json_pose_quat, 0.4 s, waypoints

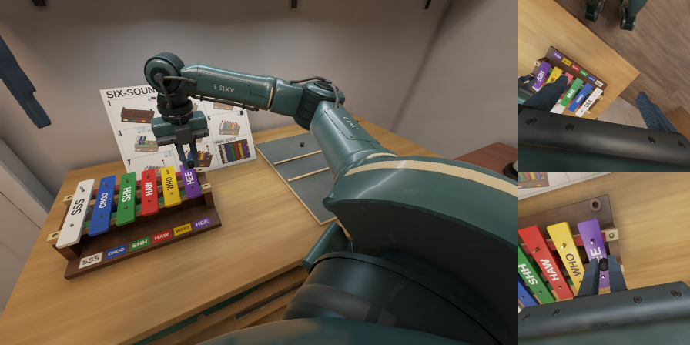R 491 -260 141, 0 0 -100, -41 -91 1, 15. L 353 -2 369, 0 0 -100, 0 100 0, 110. Base. Head -48 38. Camera 87 -64 439, 52 -59 -62, -75 -67 0
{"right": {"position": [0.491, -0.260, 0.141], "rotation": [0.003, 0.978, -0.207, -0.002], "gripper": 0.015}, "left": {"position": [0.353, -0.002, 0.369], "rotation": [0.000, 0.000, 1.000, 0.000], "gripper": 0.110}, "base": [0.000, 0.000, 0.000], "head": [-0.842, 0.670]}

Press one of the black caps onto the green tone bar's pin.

{"right": {"position": [0.568, -0.163, 0.152], "rotation": [0.002, 0.978, -0.207, 0.001], "gripper": 0.008}, "head": [-0.840, 0.669]}
